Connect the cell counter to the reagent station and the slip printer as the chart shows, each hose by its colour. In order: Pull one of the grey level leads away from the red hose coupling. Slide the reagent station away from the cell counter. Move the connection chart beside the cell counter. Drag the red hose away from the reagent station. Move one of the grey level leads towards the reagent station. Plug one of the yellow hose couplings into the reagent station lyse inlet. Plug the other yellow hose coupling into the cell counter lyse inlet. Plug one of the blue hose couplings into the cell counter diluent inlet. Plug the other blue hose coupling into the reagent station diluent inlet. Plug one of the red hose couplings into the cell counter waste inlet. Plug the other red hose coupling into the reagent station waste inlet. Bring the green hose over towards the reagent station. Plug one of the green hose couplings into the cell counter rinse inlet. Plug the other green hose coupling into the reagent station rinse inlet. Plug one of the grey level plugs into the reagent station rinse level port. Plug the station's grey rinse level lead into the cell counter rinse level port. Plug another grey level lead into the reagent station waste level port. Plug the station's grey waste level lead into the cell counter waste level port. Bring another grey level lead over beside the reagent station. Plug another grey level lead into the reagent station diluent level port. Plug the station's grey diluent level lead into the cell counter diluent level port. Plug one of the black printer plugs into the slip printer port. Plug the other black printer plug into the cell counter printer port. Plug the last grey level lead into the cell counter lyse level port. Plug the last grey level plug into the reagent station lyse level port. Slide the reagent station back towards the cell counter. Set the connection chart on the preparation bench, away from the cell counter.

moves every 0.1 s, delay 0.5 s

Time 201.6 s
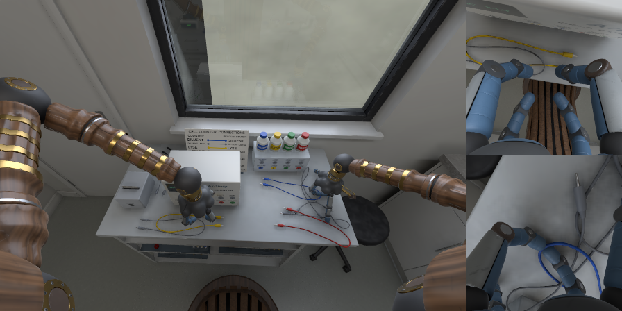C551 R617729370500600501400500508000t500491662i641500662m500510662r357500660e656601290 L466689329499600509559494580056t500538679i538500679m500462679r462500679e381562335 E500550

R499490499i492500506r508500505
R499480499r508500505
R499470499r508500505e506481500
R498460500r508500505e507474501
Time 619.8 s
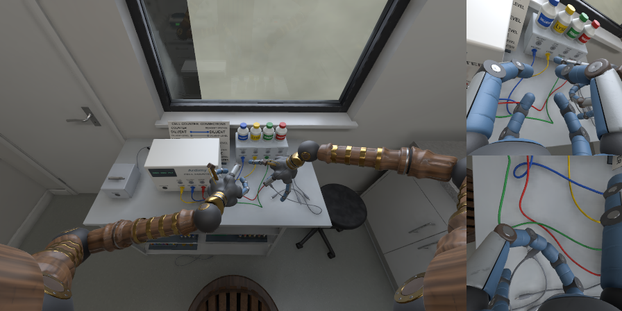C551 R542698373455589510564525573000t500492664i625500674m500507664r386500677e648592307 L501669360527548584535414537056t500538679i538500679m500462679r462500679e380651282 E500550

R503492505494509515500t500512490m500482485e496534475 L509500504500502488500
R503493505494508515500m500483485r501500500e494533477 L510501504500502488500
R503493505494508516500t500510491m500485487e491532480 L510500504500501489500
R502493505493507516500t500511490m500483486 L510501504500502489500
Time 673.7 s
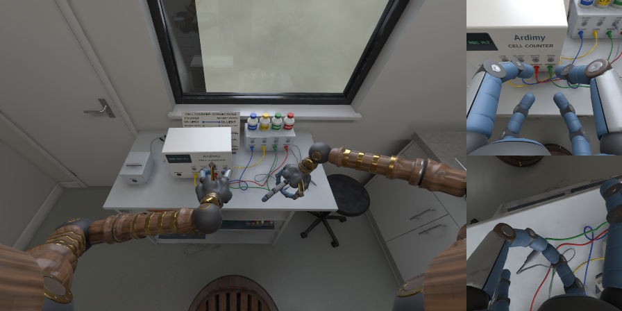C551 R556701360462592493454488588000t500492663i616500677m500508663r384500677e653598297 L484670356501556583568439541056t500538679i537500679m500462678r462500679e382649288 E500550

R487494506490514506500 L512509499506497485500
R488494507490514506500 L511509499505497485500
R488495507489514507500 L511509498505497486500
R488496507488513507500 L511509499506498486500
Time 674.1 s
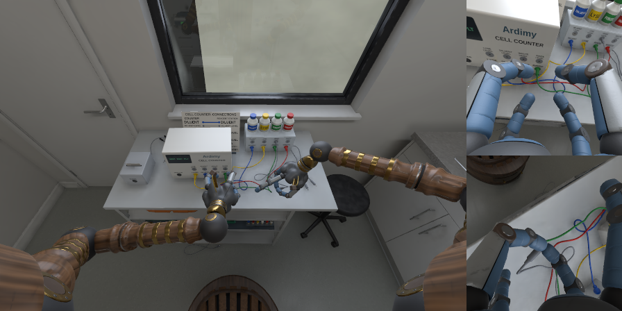C551 R550698362451587491476497597000t500492663i616500677m500508663r384500677e651603296 L491675356506548588552424538056t500538679i537500679m500462678r462500679e385654282 E500550

R488496508488513506500e492511504 L511509499506498485500
R489497508488512506500e492510504 L510509499505498485500
R489497509488512506500e491512504 L510509498504499485500
R490497509488512506500e490512505 L510508499505499485500
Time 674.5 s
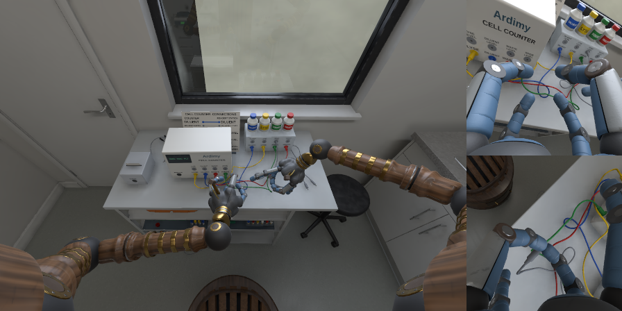C551 R545696365441580489497511599000t500492663i616500677m500508663r384500677e649608296 L497679356510539592532411534056t500538679i537500679m500462678r462500679e387658277 E500550

R490497510487511506500 L510508500505499485500
R490498510486511506500 L511509500504500485500e508507491
R490499510486511506500 L510509500504500485500
R491499511486510506500 L510508500505500485500
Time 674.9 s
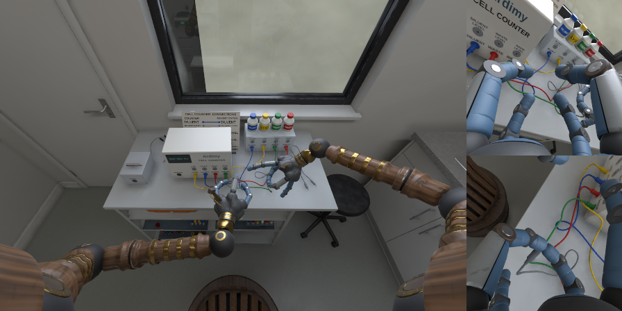C551 R540694369431571487514531594000t500492663i616500677m500508663r384500677e646613298 L502682357514528595510404527056t500538679i537500679m500462678r462500679e390661273 E500550

R491499511486510506500 L510508500505501485500
R491499510486510505500 L511509501504501485500
R491500510485509505500e486508510 L511509501504501485500
R491501511485508506500e484508512 L511509502504501485500
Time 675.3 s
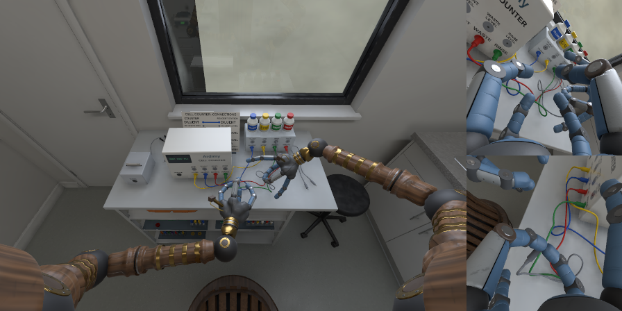C551 R535693374423562486526551582000t500492663i616500677m500508663r384500677e641618300 L508686357519518597487403520056t500538679i537500679m500462678r462500679e393664269 E500550

R491501511485508506500 L511509503504502485500
R491501511484508505500 L511509505504502485500
R491501511484507505500 L511509507504502485500e518507496
R491502511484507505500 L510508510504503485500e518507496
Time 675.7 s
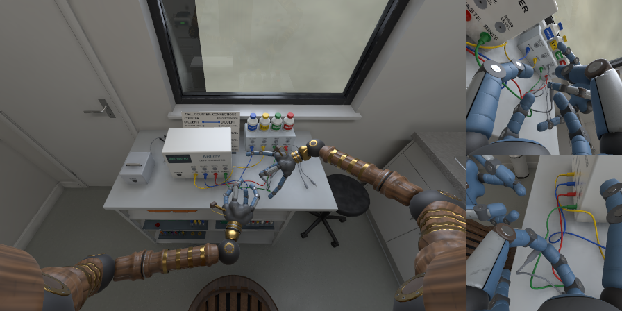C551 R532693379416552485532570564000t500492663i616500677m500508663r384500677e636622303 L513690358522506597465407514056t500538679i537500679m500462678r462500679e398667268 E500550

R492501511484506505500 L507506514503503486500
R494500508489504504500 L505505516503503487500
R496500502496502502500 L505505515503503488500
L502503510502502492500
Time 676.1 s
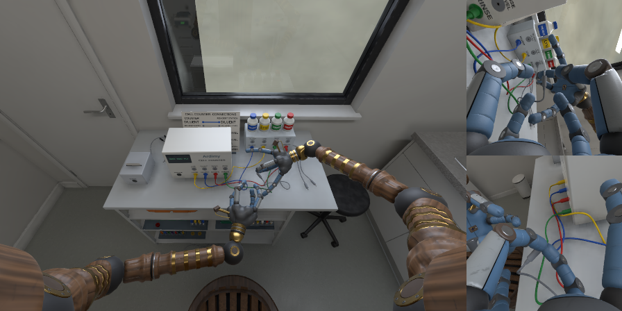C551 R528693384410541484531586540000t500492663i616500677m500508663r384500677e629627307 L518694360524495597445417509056t500538679i537500679m500462678r462500679e405670267 E500550

L500500503
hold
hold
hold
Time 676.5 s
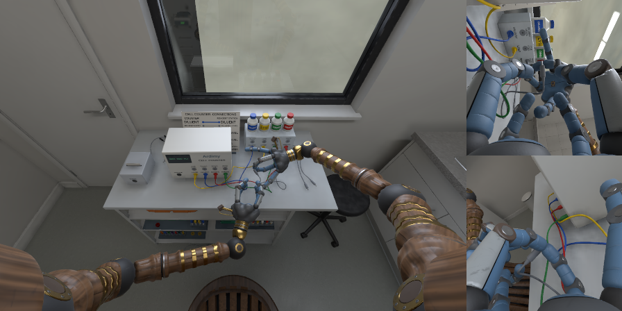C551 R525694388407531483528594520000t500492663i616500677m500508663r384500677e623629310 L522696367526484595429430507056t500538679i537500679m500462678r462500679e413672267 E500550

hold
L507498500498496499500t500502500i502500500m500498500r498500500
L515495501497492499500
L518494504496490498500i502500500
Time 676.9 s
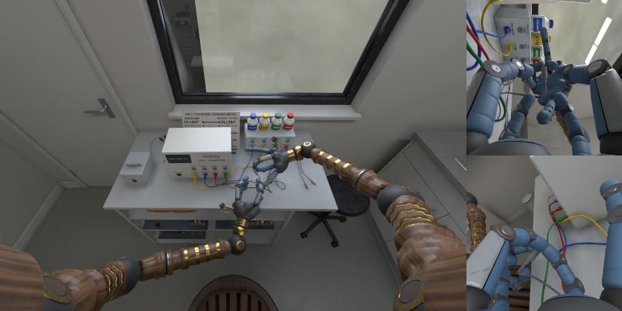C551 R525694388406531484528594520000t500492663i616500677m500508663r384500677e623629310 L522697369526482595426433507056t500538679i537500679m500462678r462500679e413672268 E500550

L514495509497488497500
Rt500516485m500475476 L508496514498488498500
L502497516498490498500
L497498516
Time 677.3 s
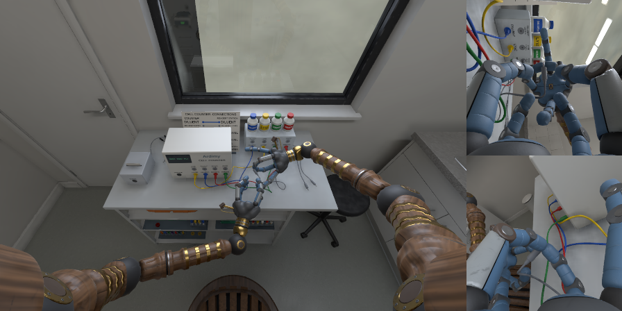C551 R525694388406531484528594520000t500492663i616500677m500508663r384500677e624629309 L525697369522483596425434506057t500539679i538500679m500461678r462500679e420674264 E500550

L495498513
L495498508
L497499502500500500500
Rt500514487i496500501m500477478r503500501
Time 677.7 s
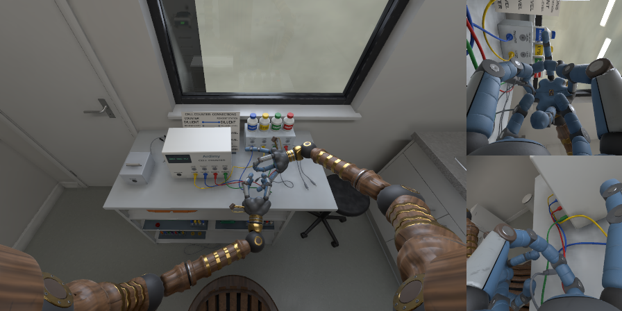C551 R525694388406531484528594520000t500494661i616500677m500507662r384500677e623629310 L529695375505487599423436495060t500540679i539500679m500460678r460500679e441678251 E500550

Rt500511490i492500503m500481484r507500503
Rt500516485i495500502m500475476r504500501
Ri500501500r501500500
Ri503500499r498500499 L497498498
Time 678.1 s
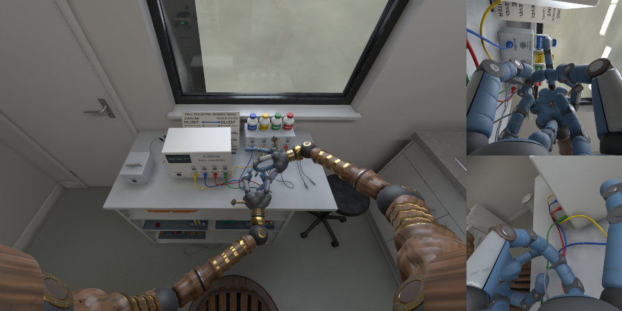C551 R525694388406531484528594520000t500494661i616500677m500507662r384500677e623629310 L528694380502487599423437494060t500540679i540500679m500460678r460500679e447678248 E500550

Ri504500498r497500499
Rr497500499
Ri503500499
hold
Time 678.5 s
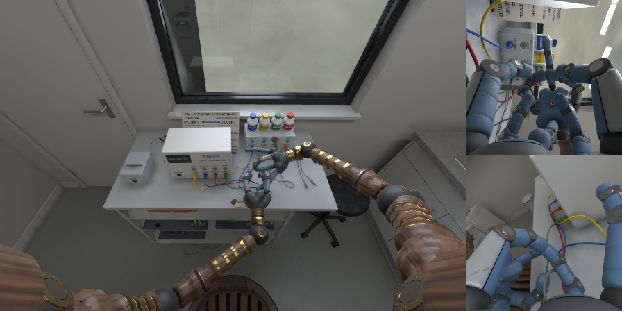C551 R525694388406531484528594520000t500493661i610500679m500507662r389500679e623629310 L528695380502488599423437494060t500540679i540500679m500460678r460500679e446678248 E500550

Rr499500499
L498499498t500495500i495500500m500504500r505500500
hold
Lt500495500
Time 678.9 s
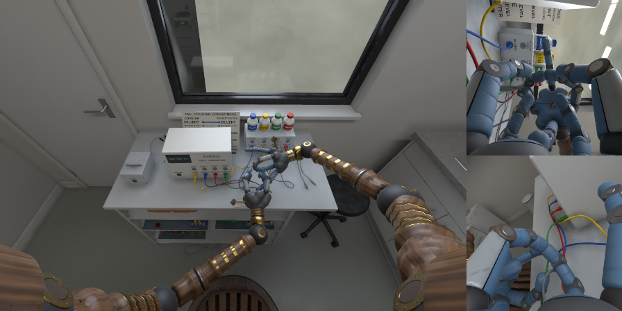C551 R525694388406531484528594520000t500494661i614500678m500507662r386500678e623629310 L528694380502488599423437494060t500540679i540500679m500460678r460500679e446678248 E500550

Lt500495500i495500500m500504500r505500500
Lt500495500i495500500m500504500r505500500
Lt500495500i495500500m500504500r505500500
Lt500495500i495500500m500505500r505500500
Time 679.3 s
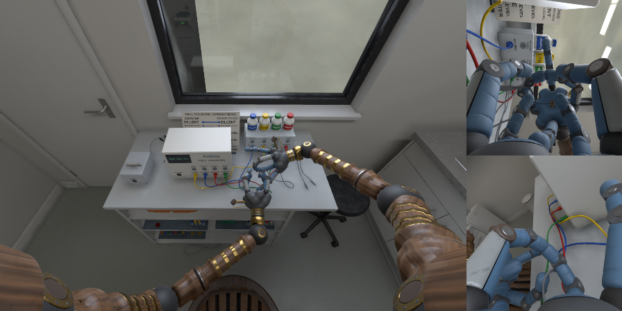C551 R525694388406531484528594520000t500494661i616500677m500507662r385500677e623629310 L528694380502488599423437494057t500537679i538500679m500461679r462500679e445678249 E500550

Lt500495500i495500500m500505500r505500500
Lt500495500i495500500m500505500r505500500
Lt500495500i495500500m500505500r505500500
Lt500495500i495500500m500505500r505500500
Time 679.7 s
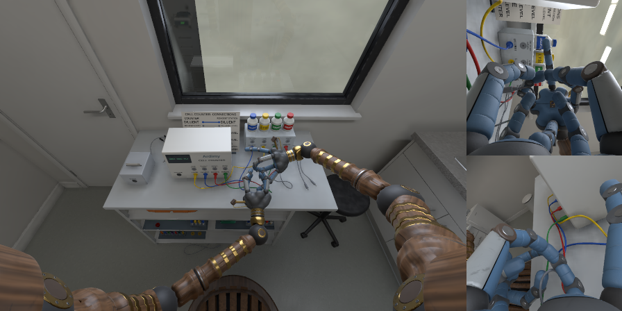C551 R525694388406531484528594520000t500494661i616500677m500507662r385500677e623629310 L528694380502488599423437494046t500531679i532500679m500465679r468500679e445678249 E500550

Lt500495500i495500500m500506500r505500500
Lt500495500i494500500m500506500r506500500
Lt500495500i494500500m500506500r506500500
Lt500495500i494500500m500507499r506500500
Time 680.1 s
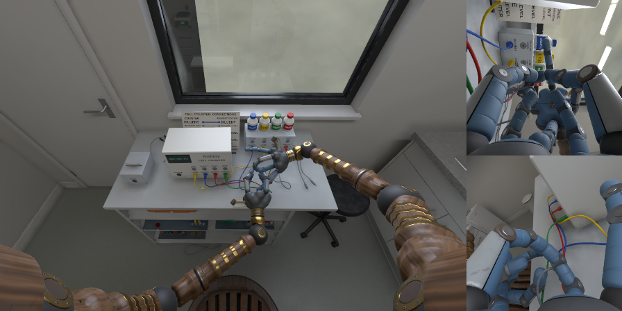C551 R525694388406531484528594520000t500494661i616500677m500507662r385500677e623629310 L528694380502488599423437494036t500525679i527500679m500470679r473500679e445678249 E500550

Lt500495500i494500499m500507499r506500499
Lt500495500i494500499m500507499r506500499
Lt500495500i494500500m500506500r506500500
Lt500495500i495500500m500506500r505500500
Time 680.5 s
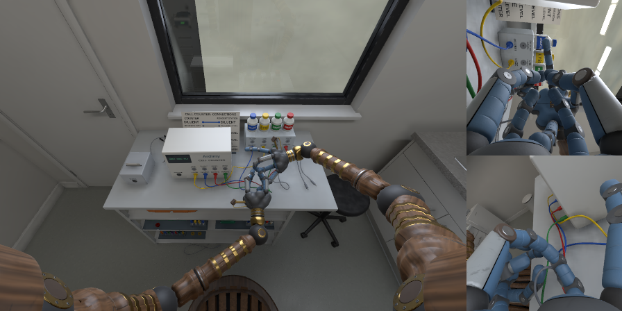C551 R525694388406531484528594520000t500494661i616500677m500507662r385500677e623629310 L528694380502488599423437494024t500519679i521500679m500475680r479500679e445678249 E500550

Lt500494500i495500500m500506500r505500500
Lt500493499i493500499m500506499r507500499
Lt500492499i492501500m500507499r508501500
Rt500512488i494500502m500480481r507500503 Lt500494498i494501498m500508498r506501498
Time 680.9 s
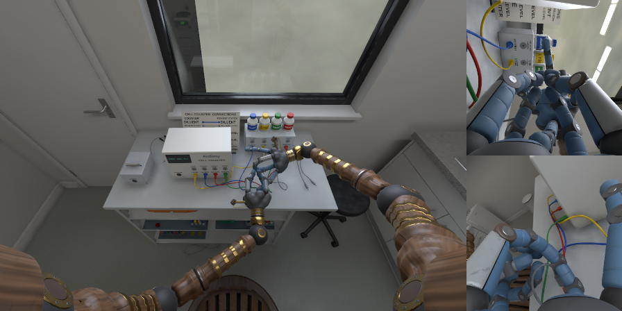C551 R525694388406531484528594520000t500494661i616500677m500507662r385500677e623629310 L528694380502488599423437494011t500513679i514500679m500482679r486500679e445678249 E500550

Rt500508492i491500504m500485487r509500503 Lt500495497i493501497m500505498r507501497
Rt500504495i491500503m500491492r509500503 Li494501496m500505497r506501496
Rt500500498i491500503m500498496r509500503
Rt500497500i499500500m500502499r499500500 Li492500496m500507497r508500496
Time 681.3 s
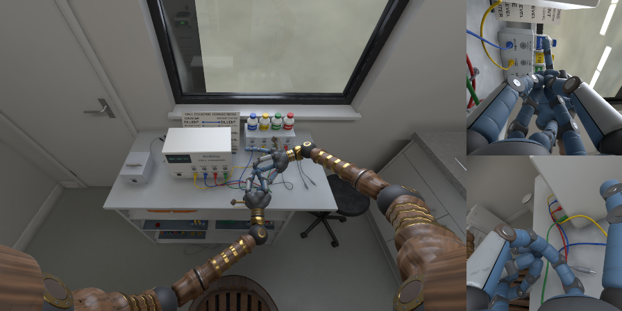C551 R525694388406531484528594520000t500494661i616500677m500507662r385500677e623629310 L528694380502487599423437494004t500510681i512499681m500486680r488499681e445678249 E500550

Ri512500495m500502500r488500496 Lt500494496i492500495m500507496
Ri519500492r481500492
Rt500502499i520500491m500497498r480500491 Lm500507496r508500495
Rt500509493i514500493m500486489r486500493 Lt500493496i491500495m500508496r509500495
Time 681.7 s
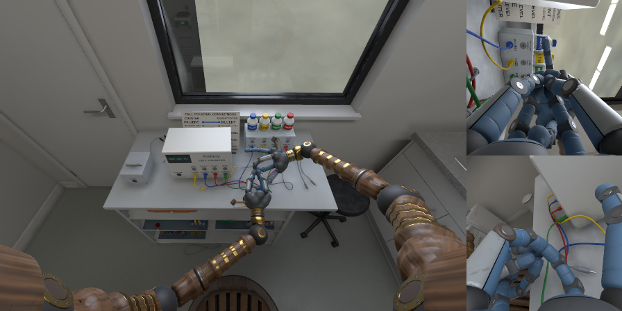C551 R525694388406531484528594520000t500492661i607500681m500506661r394500680e623629310 L528694380502487599423437494003t500510681i511499682m500487681r489499682e445678249 E500550

R501498499t500490502i516500490m500511502r482500489 L494499496t500496497i493500496m500506497r506500496
R505497500t500484502i516500489m500518503r484500489 L486502492t500508500i506500499m500494499r494500499
R508496501499500498500t500485503i516500488r484500488 L478504489t500523500i522499499m499480499r478500499e464496524
R507494501498501493500i511500491m500510502r490500492 L474502482499500503500t500527499i527499498m500475499r473499498e457494522
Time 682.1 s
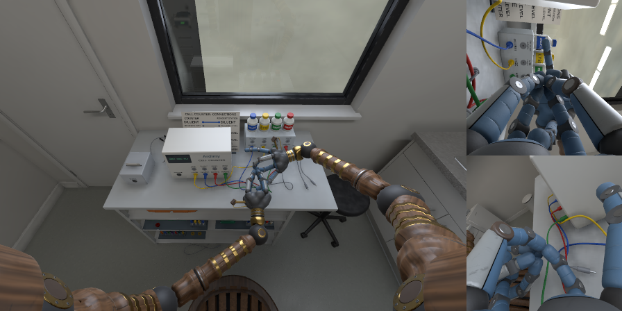C551 R525694388406531484528594520000t500490661i618500676m500509661r382500676e623629310 L528694380502487599423437494003t500510681i511499681m500488680r489499681e445678249 E500550

R505492500498502487500t500499500m500503501r494500495 L473499476497500506500r477500499
R503493499498503484500t500501500e517468510 L476494477495501510500m500488500
R500495500497503483500m500499500e513464513 L481487482493502513500i505501500
R499495502497503483500e507463518 L485484487492503515500
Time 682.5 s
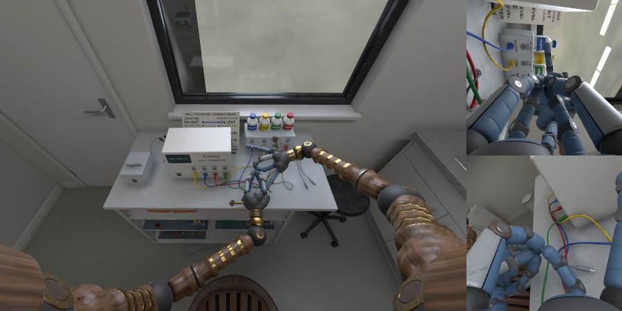C551 R526693389406531484528594520018t500480662i637500665m500518661r362500664e624628310 L524695378502487599423437494008t500514680i513500680m500486679r487499680e434677256 E500550

R499494505498503483500t500501500e503460521 L487483490492504516500t500499499i500501500r500501500
R499496506498504483500m500499500e498458524 L489482492492505516500
R498500505498504483500e493461524 L490482492493506516500t500499500
R497503503498504482500t500501500m500499500 L490482493494506516500
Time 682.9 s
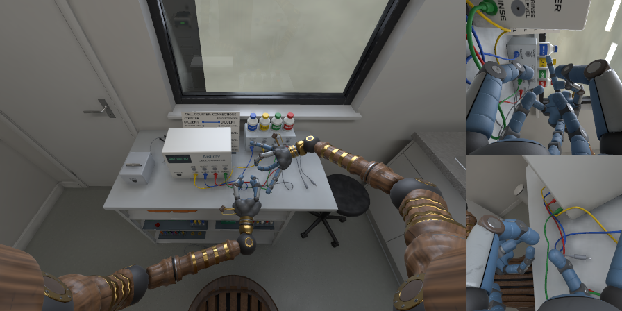C551 R529692389414548485546587516027t500477663i645500658m500524663r354500658e631616313 L514695369505494600431428499055t500538679i538499678m500463679r463499679e414673264 E500550

R497505501499505482500 L490482494494507515500
R497505500500505483500 L491482494494508515500
R497505499500505483500 L491481494495509515500
R496506499499505483500 L490481495495509514500
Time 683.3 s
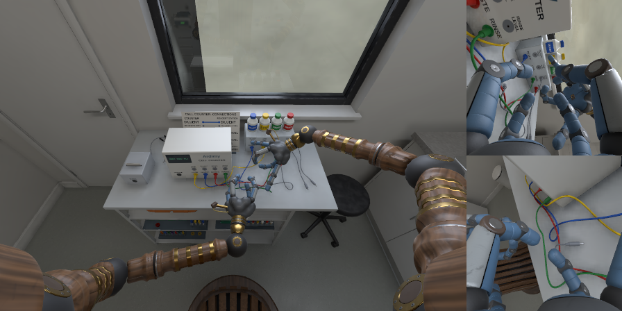C551 R529691392428568487568573509025t500478663i646500658m500523662r354500658e632598322 L510688365512508599450414513056t500537678i538500678m500462679r462500679e400667268 E500550

R496506499500506483500e463462528 L489481495495510514500
R496506499501506483500e460463526 L490480494496511514500e475474521
R497506499501506482500e460473522 L489479493496511514500e476473522
R496508498501506483500e462486518 L489479494497510512500e476472522
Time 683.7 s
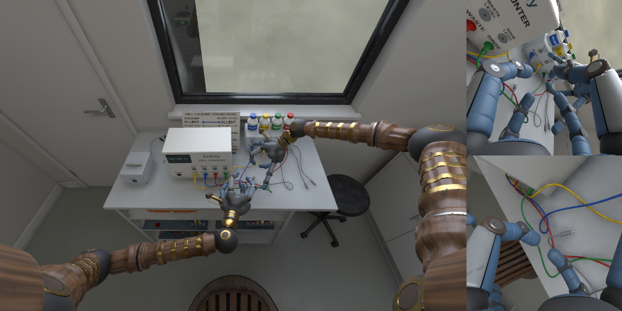C551 R529694393447584491584554502023t500479662i646500658m500522662r354500658e625581332 L506681362520521596474407526056t500537679i538500678m500462679r462500679e389660274 E500550

R497507499501506483500e463493516 L490479494498510510500e479469521
R497509499502506483500e465501514 L494486496499506506500
R496510500503506484500e465506513 L498494498
R498508499502504489500e476506508 L501498499500500500500
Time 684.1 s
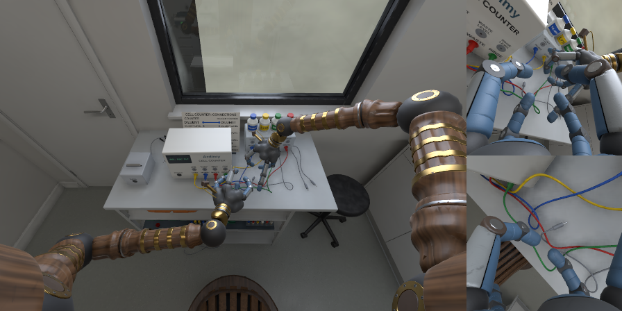C551 R529698393469595495595531494023t500479662i646500658m500522662r354500658e610566342 L503673359528533590500406535056t500537679i538500678m500462679r462500679e378649283 E500550

L501499499
R501499498500500499500
hold
hold
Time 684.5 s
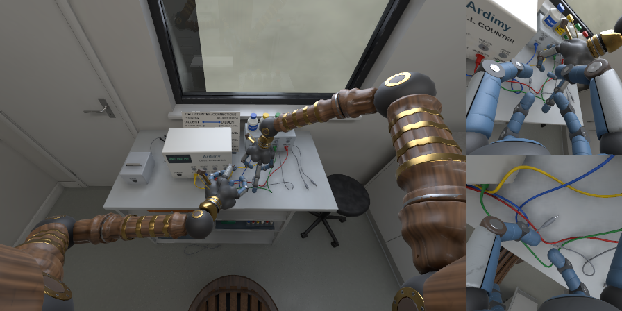C551 R528702393493600499599507485023t500479662i646500658m500522662r354500658e596564347 L499666357534540585515408537056t500537679i538500678m500462679r462500679e372640289 E500550

hold
R500500499
R501500498 L502500499
hold
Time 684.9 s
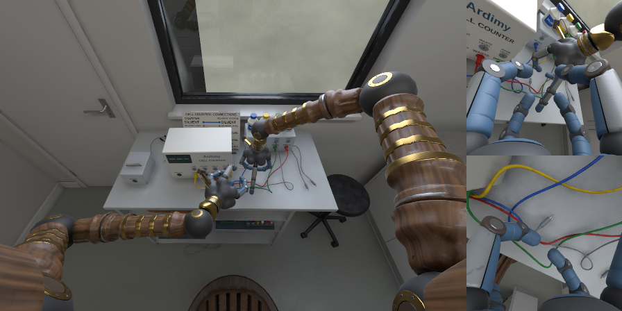C551 R528704393500600500598500483023t500479662i646500658m500522662r354500658e593564348 L499666358534540585515408537056t500537679i538500678m500462679r462500679e372640289 E500550

L501500499
hold
hold
R501507502e502516499
R503517505e507532497
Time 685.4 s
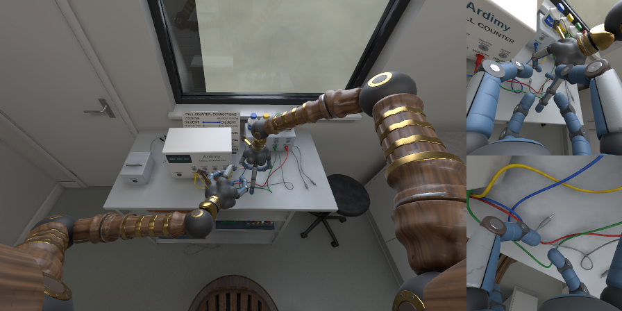C551 R528704393500600499599500483023t500479662i646500658m500522662r354500658e593564348 L500667358534540585515408537056t500537679i538500678m500462679r462500679e373641289 E500550

R505528507500501500500e506546496
R505535509501502500500e502549495
R505538508e498549494
R503536505501501500500e496544493
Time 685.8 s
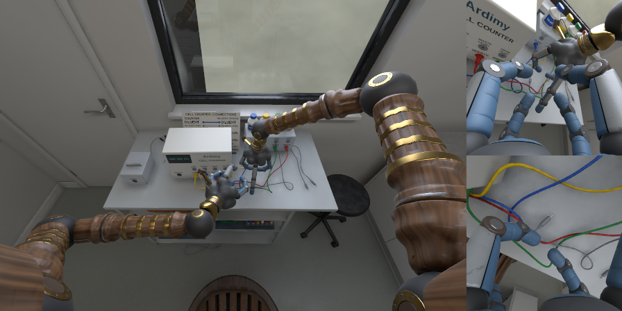C551 R528705394500600500599500483023t500479662i646500658m500522662r354500658e594567348 L500667358534540585515408537056t500537679i538500678m500462679r462500679e373641289 E500550

R501529501501501500500
R501520499
R500509499
hold
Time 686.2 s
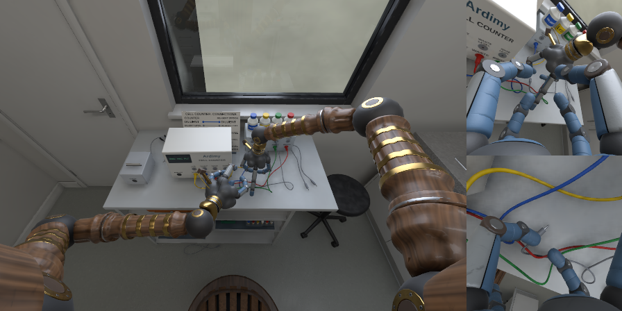C551 R530719397500600499598500481023t500479662i646500658m500522662r354500658e596586346 L500666358534540585515408537056t500537679i538500678m500462679r462500679e373641289 E500550

hold
hold
Rt500502500m500498500
Rt500504500m500496500
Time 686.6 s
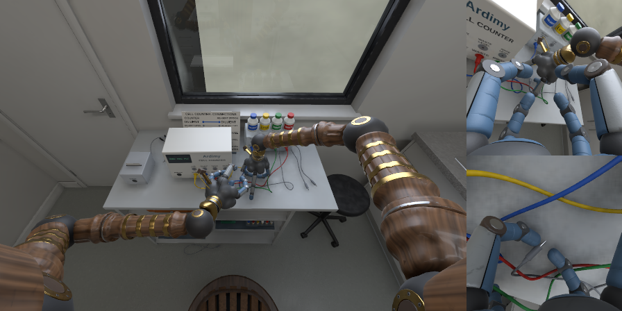C551 R531729398500600499598500480023t500479662i646500658m500522662r354500658e594594344 L500666358534540585515408537056t500537679i538500678m500462679r462500679e373641289 E500550

Rt500504500
Rt500505500m500496500
Rt500505500m500495500
Rt500505500
Rt500505500m500495500
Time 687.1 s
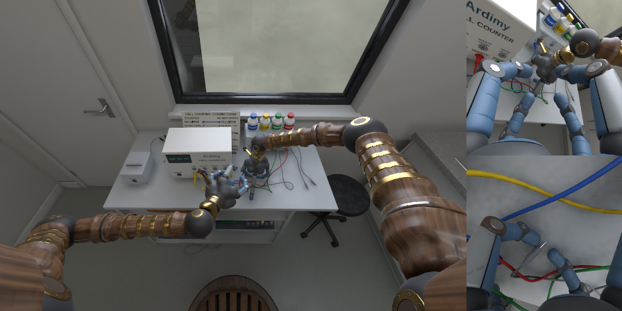C551 R531729398500600500598500480020t500480662i646500658m500520662r354500658e594595344 L500666358534540585515408537056t500537679i538500678m500462679r462500679e373641289 E500550

Rt500505500m500495500
Rt500505500m500495500
Rt500504500m500495500
Rt500503500m500495500
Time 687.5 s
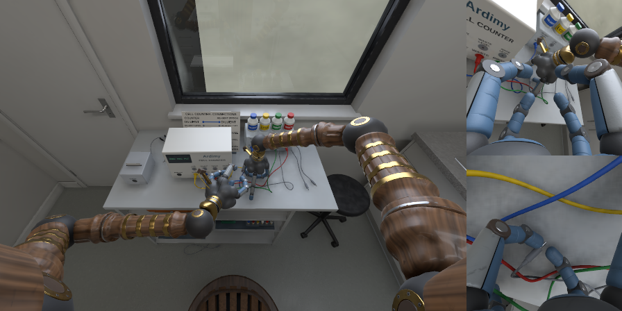C551 R531729398500600500598500480009t500487663i646500658m500515663r354500658e594595344 L500666358534540585515408537056t500537679i538500678m500462679r462500679e373641289 E500550

Rt500502498i500500501m500495497r501500501
Rt500509493i495500504m500486489r504500504
Rt500515487i492500506m500478480r507500506
Rt500516486i492500506m500477478r508500507
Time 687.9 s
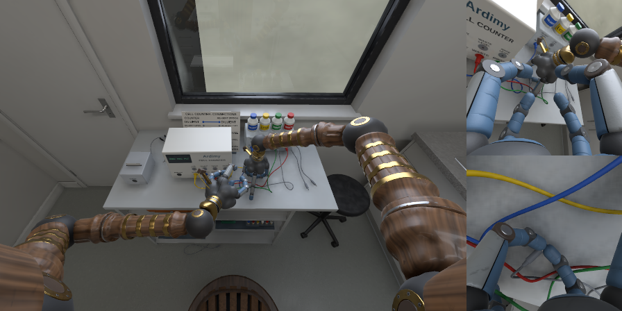C551 R531729398500600500598500480000t500492663i646500658m500510663r354500658e594595344 L500666358534540585515408537056t500537679i538500678m500462679r462500679e373641289 E500550

Ri492500506r510500508
Ri492500506r508500505
Ri492500505r507500505
Ri492500505
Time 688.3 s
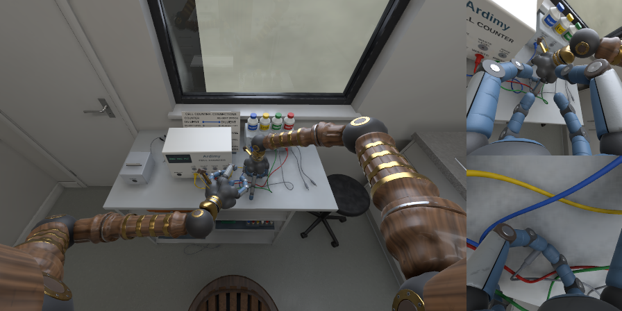C551 R531729398500600500598500480000t500493663i642500661m500509663r358500661e594595344 L500666358534540585515408537056t500537679i538500678m500462679r462500679e373641289 E500550

R501498499i492500505r508500505
R501496499i492500505r506500504
R500492499i492500505
R500487498i492500504r505500503
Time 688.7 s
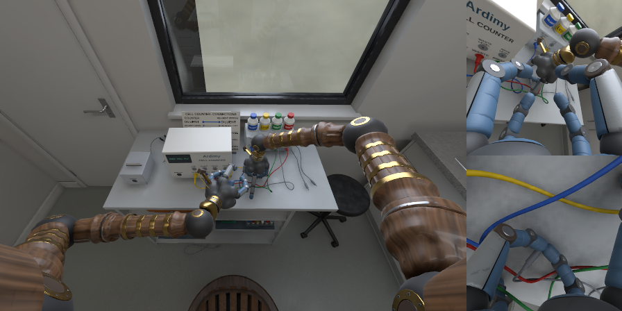C551 R531728398500600500598500480000t500493663i634500666m500509663r366500668e594594344 L500666358534540585515408537056t500537679i538500678m500462679r462500679e373641289 E500550

R500481498i493500504e502488502
R501479499i493500504e503486502
R500486500i495500503r503500501
Ri495500502r503500501
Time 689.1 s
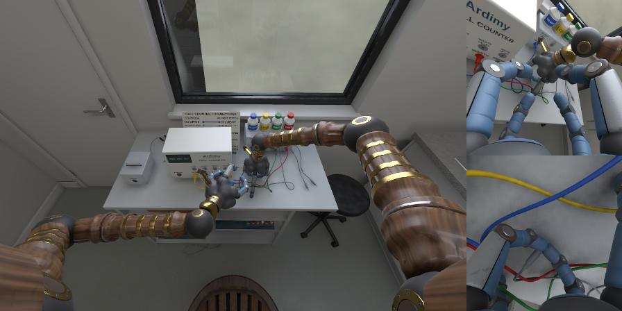C551 R531727398500600500598500480000t500493663i626500671m500509663r372500671e595593344 L500666358534540585515408537056t500537679i538500678m500462679r462500679e373641289 E500550

R500499499r503500501
Rr505500502
R500497498
R500487494500495500500r505500502 L496499498500500501500
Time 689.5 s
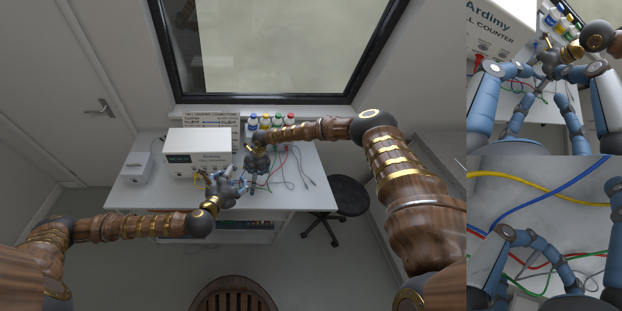C551 R531720398500600500598500480000t500493663i618500676m500509663r376500673e597588345 L500666358534540585515408537056t500537679i538500678m500462679r462500679e373641289 E500550

R499478490500489500500 L491499498500500503500
R499477487500485500500e507483500 L486499497500500504500
R500482485500483500500e506485500 L483499497500500506500
R499486485500482500500e506489499 L480499497500500508500
